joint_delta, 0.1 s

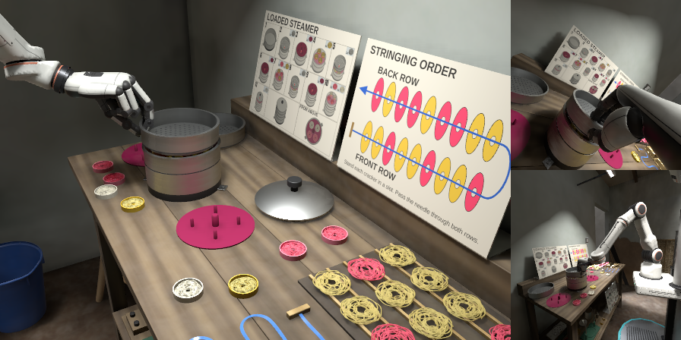R joints -36 21 120 -104 70 116, 626 137 164, 35 -28 -89, 71 -55 45, 0, tips 21 56 176, 34 76 178, 10 77 178, -14 60 80, -31 59 72. Torso joints 527. Base. Camera 97 -898 613, 59 67 -45, 75 -66 -1

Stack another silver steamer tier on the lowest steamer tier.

R495510501483514511500t503521492i497490496m499489495r500500500l501500500 B500500500
